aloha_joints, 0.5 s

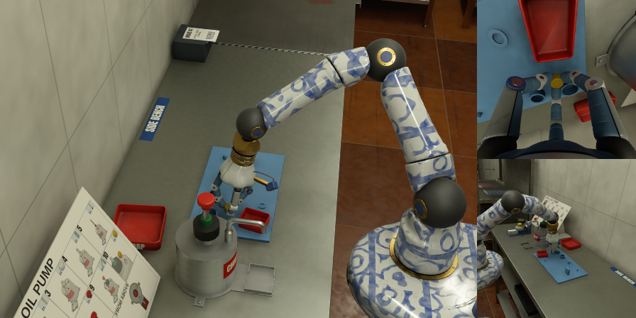R joints -120 -46 -113 107 -47 49 -16, 538 -60 43, 18 11 -98, 72 66 21, 15, tips 0 -15 145, 14 8 146, -14 7 145. Torso joints 536. Base. Camera 374 1039 1159, 10 -75 -65, -99 -15 2
[-2.103, -0.794, -1.973, 1.872, -0.821, 0.862, -0.273, 0.11, 0.000, -0.015, 0.145, 0.014, 0.008, 0.146, -0.014, 0.007, 0.145, 0.536, 0.000, 0.000, 0.000]

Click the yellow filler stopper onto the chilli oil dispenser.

[-2.048, -0.812, -1.769, 1.735, -0.730, 1.122, -0.634, 0.00, 0.000, 0.004, 0.133, -0.013, -0.008, 0.126, 0.013, -0.007, 0.126, 0.536, 0.000, 0.000, 0.000]
